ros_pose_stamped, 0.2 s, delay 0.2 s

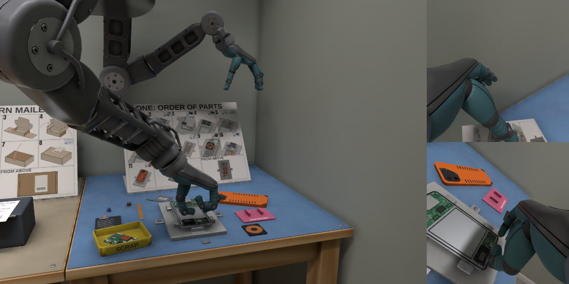R 169 -91 41, 2 0 -100, 100 6 2, 8, tips 17 30 106, 18 64 108, 6 43 74, -10 40 66. L 402 220 329, 0 0 -100, -100 0 0, 96, tips 15 12 123, 21 -106 124, 4 -106 125, -13 -107 122. Base. Camera -23 -805 368, 30 93 -20, 95 -30 1
right_pose: {position: {x: 0.1687, y: -0.0914, z: 0.0406}, orientation: {x: 0.684, y: 0.729, z: 0.008, w: 0.009}}
right_gripper: {position: 0.0081}
right_thumb: {thumb_x: 0.0172, thumb_y: 0.0304, thumb_z: 0.1063}
right_index: {index_x: 0.0177, index_y: 0.0638, index_z: 0.1078}
right_middle: {middle_x: 0.0065, middle_y: 0.0433, middle_z: 0.0744}
right_ring: {ring_x: -0.0099, ring_y: 0.0405, ring_z: 0.0660}
left_pose: {position: {x: 0.4019, y: 0.2201, z: 0.3285}, orientation: {x: 0.707, y: -0.707, z: 0.000, w: 0.000}}
left_gripper: {position: 0.0960}
left_thumb: {thumb_x: 0.0150, thumb_y: 0.0120, thumb_z: 0.1231}
left_index: {index_x: 0.0211, index_y: -0.1057, index_z: 0.1242}
left_middle: {middle_x: 0.0040, middle_y: -0.1062, middle_z: 0.1253}
left_ring: {ring_x: -0.0126, ring_y: -0.1069, ring_z: 0.1215}
base: {forward: 0.0000, left: 0.0000, turn_left: 0.000}

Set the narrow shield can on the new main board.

right_pose: {position: {x: 0.1692, y: -0.1489, z: 0.0191}, orientation: {x: 0.677, y: 0.736, z: 0.010, w: 0.011}}
right_gripper: {position: 0.0117}
right_thumb: {thumb_x: 0.0172, thumb_y: 0.0278, thumb_z: 0.1063}
right_index: {index_x: 0.0177, index_y: 0.0655, index_z: 0.1076}
right_middle: {middle_x: 0.0064, middle_y: 0.0433, middle_z: 0.0745}
right_ring: {ring_x: -0.0099, ring_y: 0.0406, ring_z: 0.0665}
left_pose: {position: {x: 0.4019, y: 0.2204, z: 0.3282}, orientation: {x: 0.707, y: -0.707, z: 0.000, w: 0.000}}
